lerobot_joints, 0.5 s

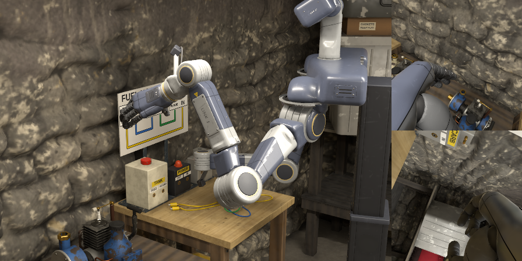R joints -8 21 5 67 -83 -106 20, 391 -392 172, -74 -62 -27, 61 -78 12, 14, tips 17 27 107, 17 67 108, 7 44 74, -10 40 66, -21 39 59. L joints 62 72 -33 104 71 -94 65, 504 290 516, 30 -64 -70, -89 -46 4, 96, tips 15 12 123, 21 -106 124, 4 -106 125, -13 -107 122, -28 -104 102. Torso joints 739. Base. Camera -56 1700 907, 27 -92 -28, -96 -28 0
{"right_j1.pos": -8.1, "right_j2.pos": 21.0, "right_j3.pos": 4.9, "right_j4.pos": 66.5, "right_j5.pos": -82.5, "right_j6.pos": -106.0, "right_j7.pos": 20.0, "right_grip.pos": 14, "right_thumb_x.pos": 16.8, "right_thumb_y.pos": 26.8, "right_thumb_z.pos": 106.8, "right_index_x.pos": 17.3, "right_index_y.pos": 67.2, "right_index_z.pos": 107.5, "right_middle_x.pos": 6.6, "right_middle_y.pos": 43.8, "right_middle_z.pos": 73.9, "right_ring_x.pos": -9.7, "right_ring_y.pos": 40.0, "right_ring_z.pos": 66.4, "right_little_x.pos": -20.9, "right_little_y.pos": 39.4, "right_little_z.pos": 59.2, "left_j1.pos": 62.2, "left_j2.pos": 71.8, "left_j3.pos": -32.9, "left_j4.pos": 104.0, "left_j5.pos": 71.4, "left_j6.pos": -94.2, "left_j7.pos": 65.1, "left_grip.pos": 100, "left_thumb_x.pos": 15.0, "left_thumb_y.pos": 12.0, "left_thumb_z.pos": 123.1, "left_index_x.pos": 21.1, "left_index_y.pos": -105.6, "left_index_z.pos": 124.2, "left_middle_x.pos": 4.0, "left_middle_y.pos": -106.2, "left_middle_z.pos": 125.3, "left_ring_x.pos": -12.6, "left_ring_y.pos": -106.9, "left_ring_z.pos": 121.5, "left_little_x.pos": -28.2, "left_little_y.pos": -104.4, "left_little_z.pos": 102.2, "t1.pos": 739.1, "forward.pos": 0.0, "left.pos": 0.0, "turn_left.pos": 0.0}

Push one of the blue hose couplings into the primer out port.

{"right_j1.pos": -11.8, "right_j2.pos": 25.6, "right_j3.pos": 17.4, "right_j4.pos": 64.0, "right_j5.pos": -76.8, "right_j6.pos": -104.9, "right_j7.pos": 55.4, "right_grip.pos": 15, "right_thumb_x.pos": 16.9, "right_thumb_y.pos": 26.8, "right_thumb_z.pos": 106.8, "right_index_x.pos": 17.3, "right_index_y.pos": 67.7, "right_index_z.pos": 107.7, "right_middle_x.pos": 6.6, "right_middle_y.pos": 43.8, "right_middle_z.pos": 73.8, "right_ring_x.pos": -9.8, "right_ring_y.pos": 40.1, "right_ring_z.pos": 66.6, "right_little_x.pos": -21.5, "right_little_y.pos": 39.4, "right_little_z.pos": 59.9, "left_j1.pos": 62.2, "left_j2.pos": 71.8, "left_j3.pos": -32.8, "left_j4.pos": 104.0, "left_j5.pos": 71.5, "left_j6.pos": -94.2, "left_j7.pos": 65.1, "left_grip.pos": 100, "left_thumb_x.pos": 15.0, "left_thumb_y.pos": 11.9, "left_thumb_z.pos": 123.1, "left_index_x.pos": 21.1, "left_index_y.pos": -105.6, "left_index_z.pos": 124.2, "left_middle_x.pos": 4.0, "left_middle_y.pos": -106.2, "left_middle_z.pos": 125.3, "left_ring_x.pos": -12.6, "left_ring_y.pos": -106.9, "left_ring_z.pos": 121.5, "left_little_x.pos": -28.2, "left_little_y.pos": -104.4, "left_little_z.pos": 102.2, "t1.pos": 739.0, "forward.pos": 0.0, "left.pos": 0.0, "turn_left.pos": 0.0}
